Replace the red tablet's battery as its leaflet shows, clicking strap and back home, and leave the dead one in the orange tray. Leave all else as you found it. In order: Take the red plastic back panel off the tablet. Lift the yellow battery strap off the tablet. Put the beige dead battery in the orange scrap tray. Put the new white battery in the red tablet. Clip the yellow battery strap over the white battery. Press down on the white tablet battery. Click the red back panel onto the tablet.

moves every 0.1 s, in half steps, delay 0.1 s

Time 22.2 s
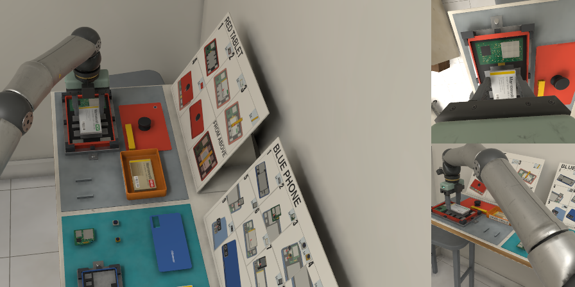C544 R436804581500600500598500520055e409732496

R501508503500500500500
R500500500
hold
hold
R500502500
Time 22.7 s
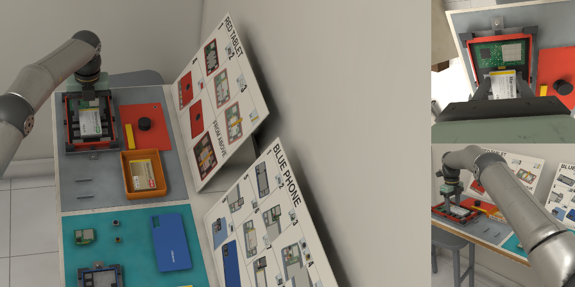C544 R436805581500600500598500520055e409733496

R497506501
R498508499
R500506500
R502506501
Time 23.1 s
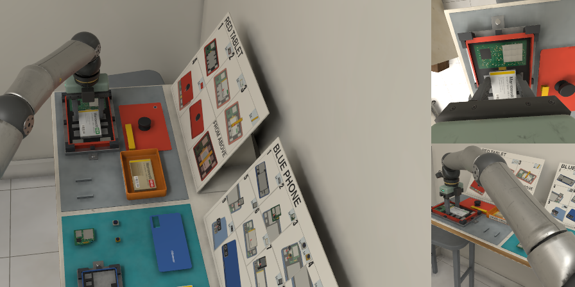C544 R436807581500600500598500520055e409733496

R500506500
hold
R500504500
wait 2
R500500500
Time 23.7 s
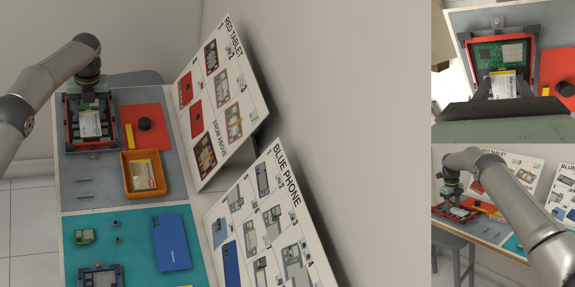C544 R436807581500600500598500520055e409733496

hold
hold
hold
R500500500500500500510
R500500500500500500509
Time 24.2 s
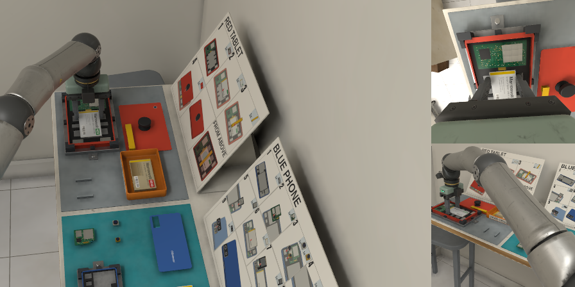C544 R436807581500600500598500520061e409733496

hold
hold
R503490499
R509468497
